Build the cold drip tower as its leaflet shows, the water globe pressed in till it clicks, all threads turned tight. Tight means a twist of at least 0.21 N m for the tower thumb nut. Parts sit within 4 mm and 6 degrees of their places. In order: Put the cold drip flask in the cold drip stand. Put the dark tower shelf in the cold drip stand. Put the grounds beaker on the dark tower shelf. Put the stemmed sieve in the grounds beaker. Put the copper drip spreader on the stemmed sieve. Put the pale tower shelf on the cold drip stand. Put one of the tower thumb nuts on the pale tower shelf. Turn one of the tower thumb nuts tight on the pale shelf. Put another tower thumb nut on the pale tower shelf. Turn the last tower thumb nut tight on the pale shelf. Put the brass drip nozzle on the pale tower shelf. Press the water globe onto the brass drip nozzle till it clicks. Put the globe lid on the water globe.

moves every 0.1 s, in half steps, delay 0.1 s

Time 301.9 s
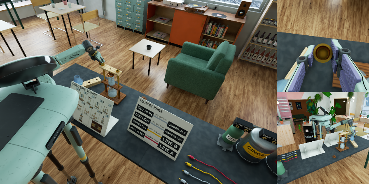C543 R426691557521585548592500460033e345666474

R560414456500504500500e544488520
R557420452500504500500e546484517
R560422444500504500500e549486519
R559430437500504500500e547486515
R559440430500504500500e540478507
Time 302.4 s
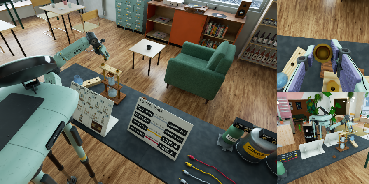C543 R441670544523585548590500457033e357663479

R555456416500504500500
R546474407500504500500
R530500411500504500500
R517518427
R507524444
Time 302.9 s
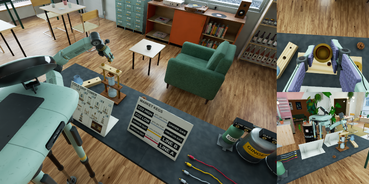C543 R451666522524584548589500454033e359658477

R502518464498502499500
R500510484
R500504496
hold
hold
R500508500
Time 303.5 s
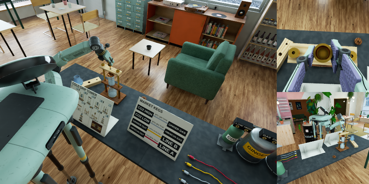C543 R452668518525585547588500453033e357659477

R500516500499500502500
R500518500
R500514500
R498516499
R497518501
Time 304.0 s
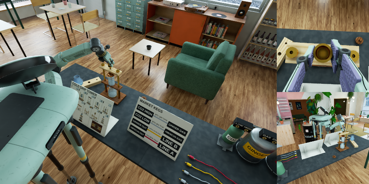C543 R452672518525585547588500453033e357660477

R499518502
R500518500
R501518498
R500514500
R500508500
